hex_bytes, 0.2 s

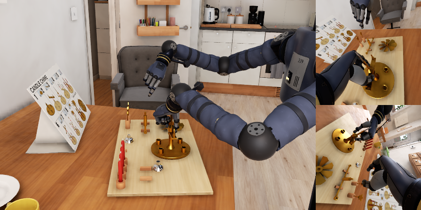R -26 407 1256, -43 90 -3, -10 -8 -99, 19, tips 15 23 124, 16 70 125, 7 43 75, -10 40 66, -21 39 59. L 55 480 1054, 17 96 22, 64 6 -77, 18, tips 15 -24 124, 15 -70 126, 7 -44 70, -10 -40 64, -22 -39 56. Base. Camera 592, 0 35 94, 100 -1 0

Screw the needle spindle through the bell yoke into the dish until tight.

800800800800800800CE38008008008008008008008008008008008008008008008068117FF91C7AE3E6D1580080080080080080080080380E800800800800800800800800800
